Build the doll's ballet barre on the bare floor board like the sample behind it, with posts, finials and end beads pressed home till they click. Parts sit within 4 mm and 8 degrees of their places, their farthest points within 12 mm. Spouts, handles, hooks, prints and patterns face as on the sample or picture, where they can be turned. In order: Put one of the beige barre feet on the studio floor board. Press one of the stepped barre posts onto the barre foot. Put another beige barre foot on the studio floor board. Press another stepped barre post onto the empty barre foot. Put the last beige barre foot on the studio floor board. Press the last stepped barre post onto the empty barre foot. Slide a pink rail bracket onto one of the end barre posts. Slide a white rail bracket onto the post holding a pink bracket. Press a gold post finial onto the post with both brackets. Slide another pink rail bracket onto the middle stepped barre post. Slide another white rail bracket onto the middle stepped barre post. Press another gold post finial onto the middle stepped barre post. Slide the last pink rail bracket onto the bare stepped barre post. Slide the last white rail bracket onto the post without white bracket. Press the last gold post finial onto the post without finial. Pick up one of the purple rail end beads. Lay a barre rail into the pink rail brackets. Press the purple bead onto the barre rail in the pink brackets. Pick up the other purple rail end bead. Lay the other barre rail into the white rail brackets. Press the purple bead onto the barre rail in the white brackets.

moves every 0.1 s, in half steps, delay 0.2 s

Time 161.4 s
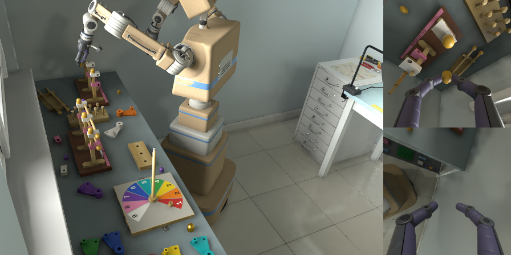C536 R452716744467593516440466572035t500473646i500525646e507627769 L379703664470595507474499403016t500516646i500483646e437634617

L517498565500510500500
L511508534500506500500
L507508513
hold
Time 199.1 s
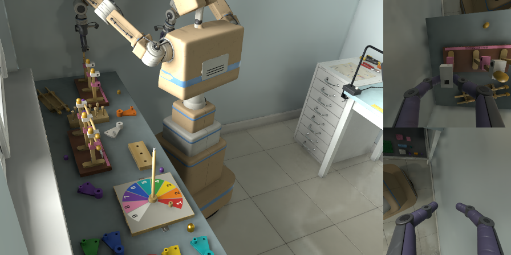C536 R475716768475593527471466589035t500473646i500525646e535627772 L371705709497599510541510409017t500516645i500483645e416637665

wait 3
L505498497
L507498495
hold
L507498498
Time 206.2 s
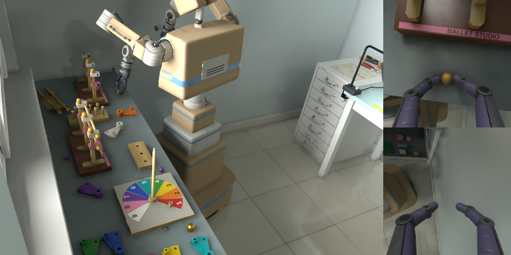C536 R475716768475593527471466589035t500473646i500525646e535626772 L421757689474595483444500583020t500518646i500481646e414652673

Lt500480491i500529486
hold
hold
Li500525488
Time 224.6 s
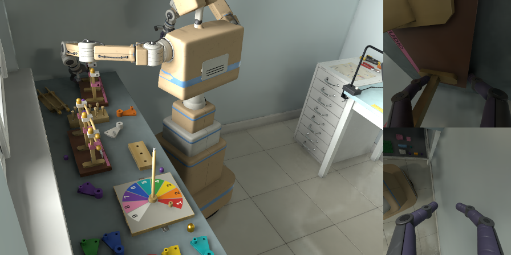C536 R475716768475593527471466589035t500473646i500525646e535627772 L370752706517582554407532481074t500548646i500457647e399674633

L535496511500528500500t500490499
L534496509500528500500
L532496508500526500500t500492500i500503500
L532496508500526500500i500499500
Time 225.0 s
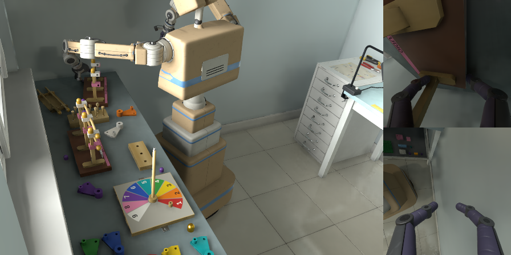C536 R475716768475593527471466589035t500473646i500525646e535627772 L376753709528582550405532500069t500544646i500458647e399673639

L533496507500526500500t500495500i500497500
L535496505500526500500t500497500i500496500
L535496505498526499500t500498500
L535496505498526499500t500499500
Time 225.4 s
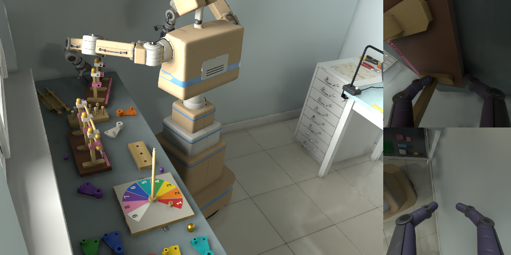C536 R475716768475593527471466589035t500473646i500525646e535627772 L382753710537582544407532518063t500540646i500460646e400672646

L535496505500526500500t500499500
L536496503500526500500
L536496501500526500500t500499499
L536498501500526500500t500499499
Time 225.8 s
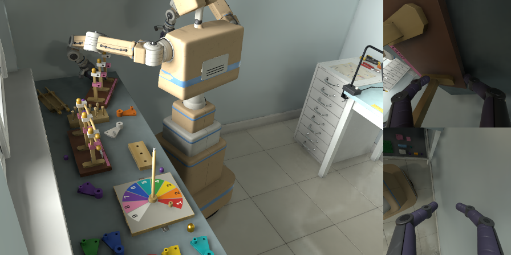C536 R475716768475593527471466589035t500473646i500525646e535627772 L389752711546582535413532537068t500542646i500457646e402670653

L536498501500526500500t500499500
L534496499500526500500
L533496498500524500500
L527498499500518500500
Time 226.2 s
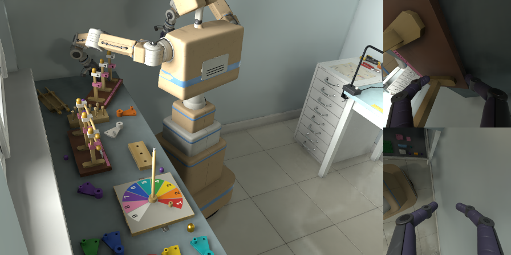C536 R475716768475593527471466589035t500473646i500525646e535627772 L395752711550582527420532551070t500543645i500457646e403669657

L520498498498512499500
L517498498498510499500
hold
hold
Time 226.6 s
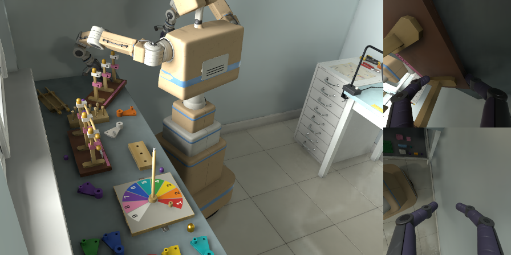C536 R475716768475593527471466589035t500473646i500525646e535627772 L399752711554582520428532561070t500544646i500457646e405668660

hold
hold
hold
hold
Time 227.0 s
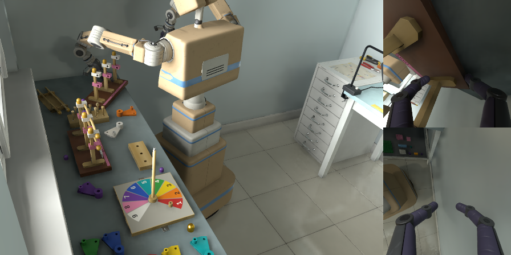C536 R475716768475593527471466589035t500473646i500525646e535627772 L400752711555582518430533563070t500543646i500457646e405668661

Lt500502500i500497500
Lt500511500i500490500
Lt500513500i500490500
Lt500509500
Lt500503500
hold
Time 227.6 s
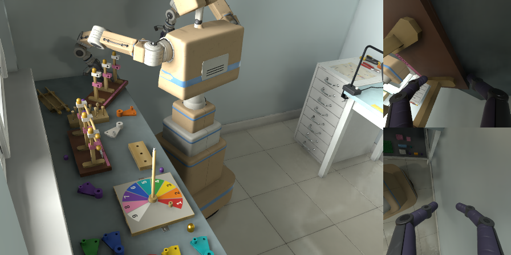C536 R475716768475593527471466589035t500473646i500525646e535627772 L400752711555582518430533563085t500551646i500450647e405668661

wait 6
L503494500
L502482501502500501500
L497464503
L495436496500500503500
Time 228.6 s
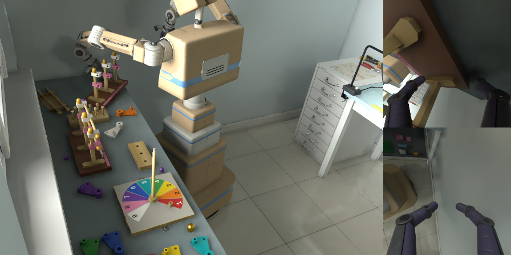C536 R475716768475593527471466589035t500473646i500525646e535627772 L400751711554582518430533563091t500554646i500447647e405667661

L496410489499500504500
L500394482499498504500
L502388476499498507500
L503388471501498508500e506436464
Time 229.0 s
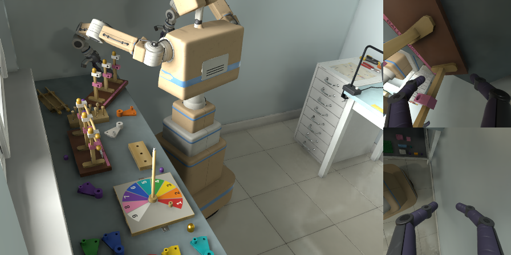C536 R475716768475593527471466589035t500473646i500525646e535627772 L398734710552583519428530563091t500554646i500447646e405655657

L504388470502496510500e510442462
L507388469502496510500
L508390468502498510500
L515390466502498510500
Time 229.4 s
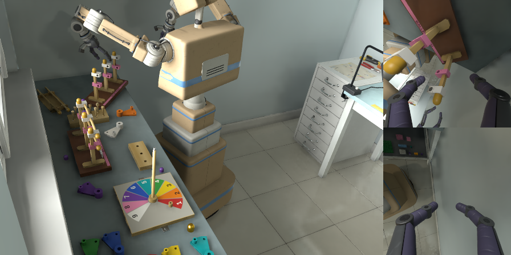C536 R475716768475593527471466589035t500473646i500525646e535627772 L398711703544587522424523561091t500554646i500447646e407641646

L522400466501498508500
L534430468497500507500e532448467
L550466474492502506500
L566512479491502505500
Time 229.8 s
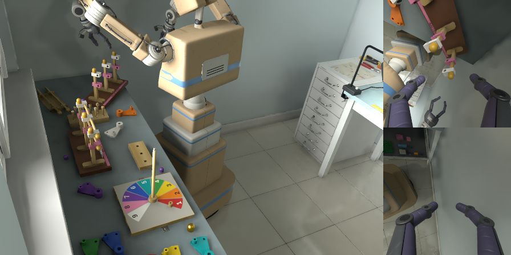C536 R475716768475593527471466589035t500473646i500525646e535627772 L401691696538590524422517560091t500554646i500447646e413628636

L573552487489504504500
L574576491489504501500
L572584497490504500500
L570586500493504502500
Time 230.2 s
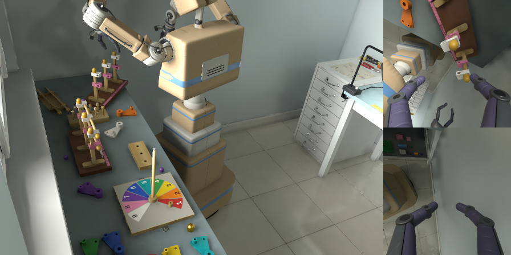C536 R475716768475593527471466589035t500473646i500525646e535627772 L414698693535592517423518561091t500554646i500447646e412630629

L571588498495502503500
L569586497497500503500
L567588497499500504500
L568588499499500504500
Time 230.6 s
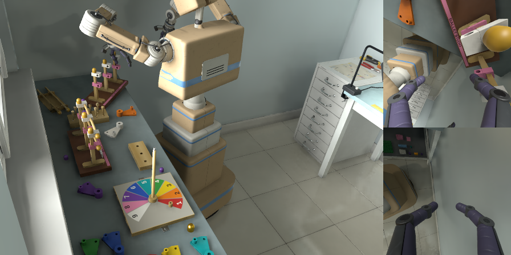C536 R475716768475593527471466589035t500473646i500525646e535627772 L428717692533594511423520561091t500554646i500447646e406639629

L565582499499500504500e489530545
L554568497499500504500
L538546498499500504500
L523522498
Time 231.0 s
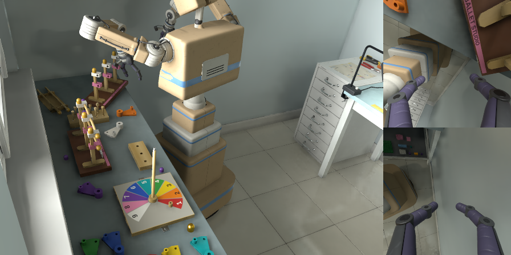C536 R475716768475593527471466589035t500473646i500525646e535627772 L442736692530595510423518561091t500554646i500447646e403647636

hold
L503498500
hold
hold
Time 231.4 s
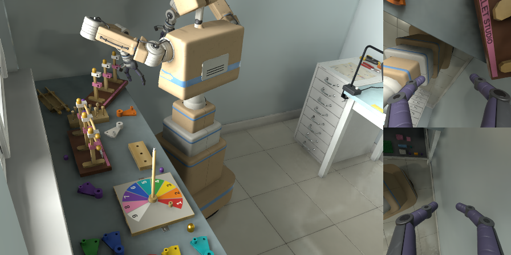C536 R475716768475593527471466589035t500473646i500525646e535627772 L445741691529595509422517561091t500554646i500447646e403650641

hold
L500498500
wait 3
B498500503
B488502516
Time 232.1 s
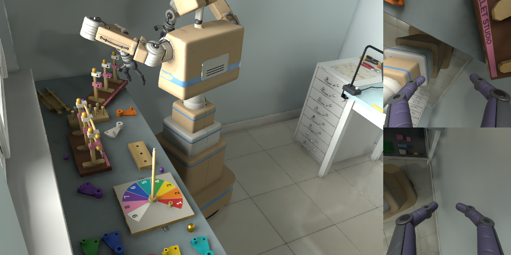C536 R475716768475593527471466589035t500473646i500525646e535627772 L445741692529595509423517561091t500554646i500447646e403650641

B473505534
B459507549
B454507554
B456507553
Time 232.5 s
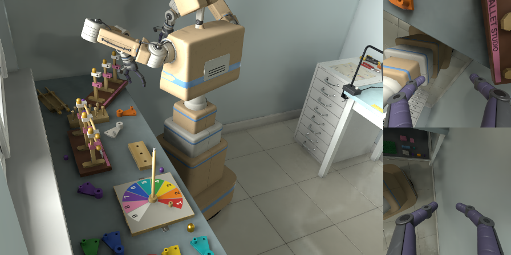C536 R473716762474593525466467588035t500473646i500525646e534626767 L447741684528595510420518557091t500554646i500447646e408650630

B468505540
B482503523
hold
hold
